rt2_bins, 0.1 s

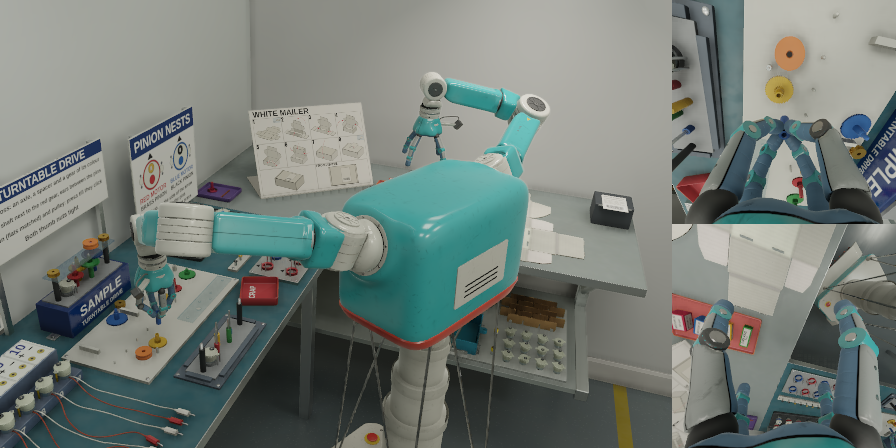R 341 -374 243, 1 1 -100, 0 100 1, 126, tips 0 -73 123, 72 0 123, 0 72 123, -72 0 123. L 393 498 65, 0 0 -100, 14 99 0, 6, tips 0 10 122, 9 0 122, 0 -9 123, -10 0 122. Base. Camera -705 1066 925, 62 -64 -46, -70 -71 5

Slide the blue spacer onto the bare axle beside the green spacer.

0 128 128 128 128 128 128 0 128 128 128 128 128 128 128 128 128 128 128 128 117 114 134 128 128 128 255 128 128 128 128 128 128 128 128 128 128 128 128 128 128 128
